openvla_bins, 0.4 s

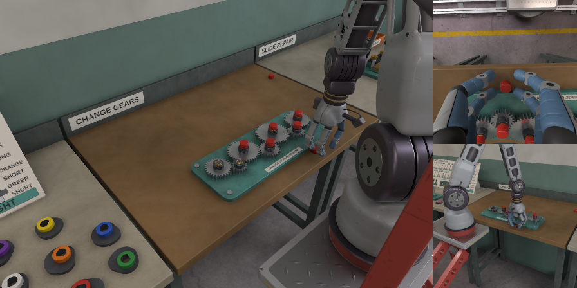R 305 3 918, 0 78 63, -75 41 -51, 31, tips 19 -24 147, 18 23 147, -18 23 146, -18 -23 147. Base. Camera 608, 0 -78 -62

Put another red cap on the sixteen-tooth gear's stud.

128 136 134 128 128 128 63 128 128 128 128 128 128 128 128 128 128 128 128 128 128 128
